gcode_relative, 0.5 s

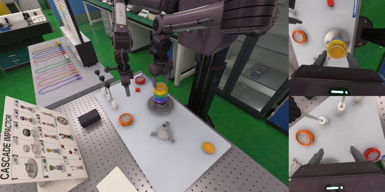R 495 -121 116, 1 0 -100, -43 -90 0, 89. L 365 25 187, 0 0 -100, -100 5 0, 66. Base. Camera 728 465 652, -36 -62 -70, -82 56 -7

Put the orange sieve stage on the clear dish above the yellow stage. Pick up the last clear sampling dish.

T1 G91 G1 X63.0 Y78.3 Z-11.8 A-0.1 B0.1 C0.0 S92.2
T2 G91 G1 X-0.1 Y96.4 Z-19.6 A0.0 B0.0 C0.0 S68.8
